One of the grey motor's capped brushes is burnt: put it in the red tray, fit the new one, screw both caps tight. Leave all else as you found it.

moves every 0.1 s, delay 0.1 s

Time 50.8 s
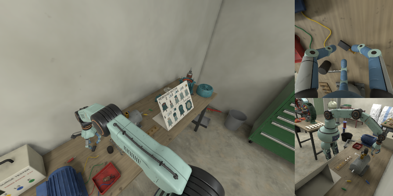C538 R401689366500598481500519598046t500469647i527515646m473516647e460585330

Rt500490500
hold
Rm501499500
hold
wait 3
R500507499500502500500
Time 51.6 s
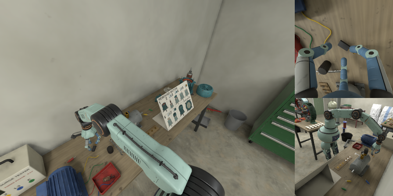C538 R401689366500598480500520598046t500457647i522513646m479512647e460585330

R500513498500503500500
R500515498
R499514499500501501500
R500514499
R500511500500500500500
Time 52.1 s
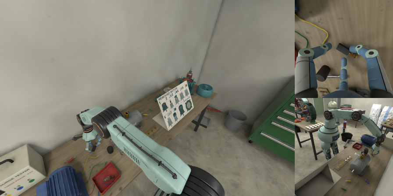C538 R401696365499598480503520598046t500457647i522513646m479512647e459589330

R500506500
R500502500
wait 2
Ri496498501m504498501
hold
Ri496498501m504498501
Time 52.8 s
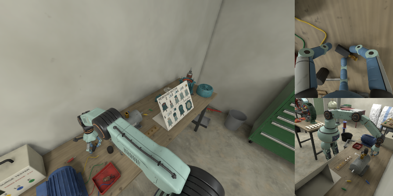C538 R401698365499598480503520598045t500457647i521512647m479512647e459592330

Ri495497500m505497499
Ri495497500m506496499
Ri494497499m506496499
Ri493497499m506497499
Ri492497498m508498498
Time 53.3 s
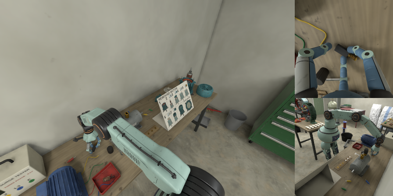C538 R401698365499598480503520598037t500457647i517509648m484508648e459592330

Ri490497497m511498496
Ri489498496m512500496
Ri488499495m513501495
Ri487501495
R500499500
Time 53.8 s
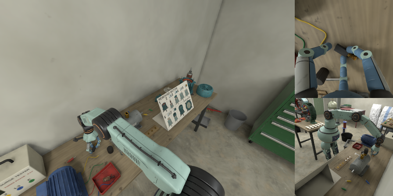C538 R401698365499598480503520598036t500457647i516507649m485508648e459592330

R500495500
R500491500
R500484500
R500479500
R500481500
